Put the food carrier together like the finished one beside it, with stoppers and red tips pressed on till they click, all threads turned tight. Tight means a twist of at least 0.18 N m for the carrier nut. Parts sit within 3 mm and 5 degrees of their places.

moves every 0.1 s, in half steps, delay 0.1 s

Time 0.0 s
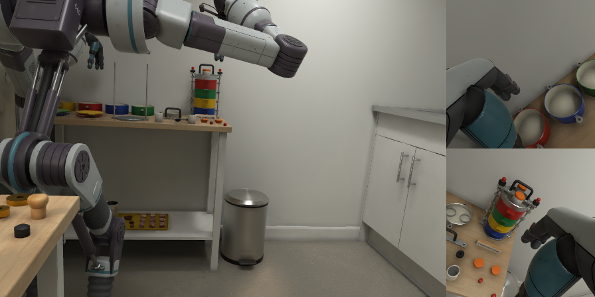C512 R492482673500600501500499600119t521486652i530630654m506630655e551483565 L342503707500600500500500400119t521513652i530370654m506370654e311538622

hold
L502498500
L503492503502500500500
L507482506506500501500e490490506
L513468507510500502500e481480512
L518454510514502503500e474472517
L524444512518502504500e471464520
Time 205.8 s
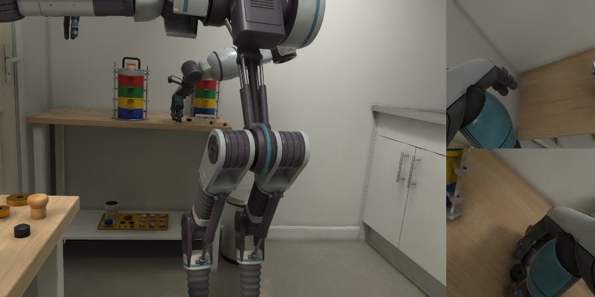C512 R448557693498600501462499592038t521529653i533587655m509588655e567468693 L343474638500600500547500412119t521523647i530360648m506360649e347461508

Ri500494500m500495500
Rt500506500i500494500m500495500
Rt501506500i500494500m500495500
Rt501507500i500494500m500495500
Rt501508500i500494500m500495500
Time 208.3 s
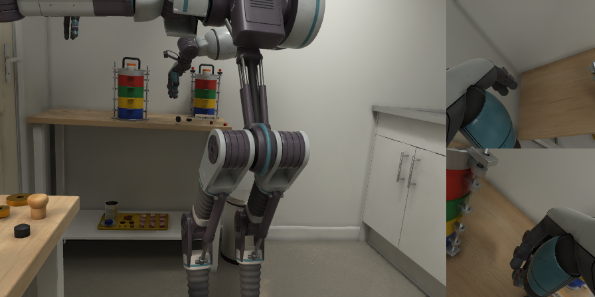C512 R441527692498600501462498592000t523552650i533567652m509570652e563451695 L343474638500600500547500412119t521523647i530360648m506360649e347461508

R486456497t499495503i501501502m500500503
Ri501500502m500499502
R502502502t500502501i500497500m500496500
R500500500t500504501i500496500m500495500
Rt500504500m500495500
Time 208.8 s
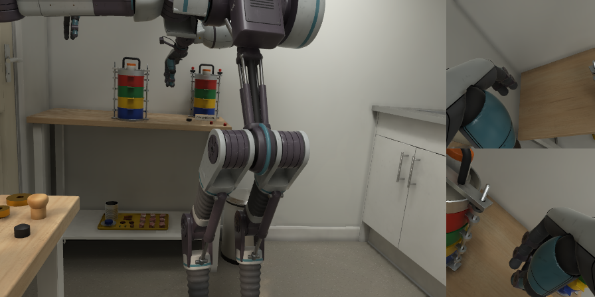C512 R438516691498600501463498593000t522548653i534567655m509568654e560445695 L343474638500600500547500412119t521523647i530360648m506360649e347461508

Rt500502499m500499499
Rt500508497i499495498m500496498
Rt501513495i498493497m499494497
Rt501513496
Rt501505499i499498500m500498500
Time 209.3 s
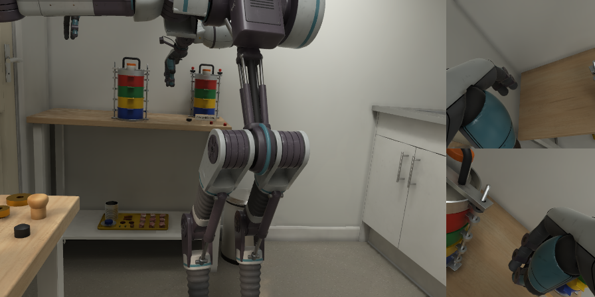C512 R438516691498600502463498593000t521552652i534563654m509564653e560445695 L343474638500600500547500412119t521523647i530360648m506360649e347461508

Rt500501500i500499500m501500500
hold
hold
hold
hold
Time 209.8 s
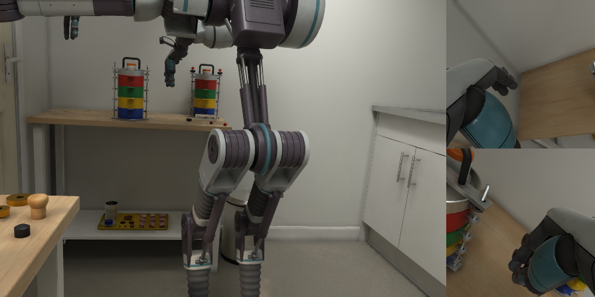C512 R438516691498600502463498593000t521551653i534564654m509564654e560445695 L343474638500600500547500412119t521523647i530360648m506360649e347461508

Rm499499500
R503504503i499499500m499500500
R515516507t500495500i500506500m500506500
R528532512t500485501i501514501m500516501
R545550520t500478500i502521500m500516500
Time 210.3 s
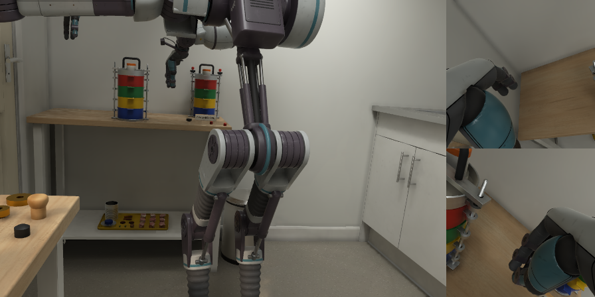C512 R440519692498600502463498593002t521547653i534569655m509570654e563446695 L343474638500600500547500412119t521523647i530360648m506360649e347461508

R555564527t500482500i500518500m500517500
R561570530m500510500
R561570528
R559568528
R554564524
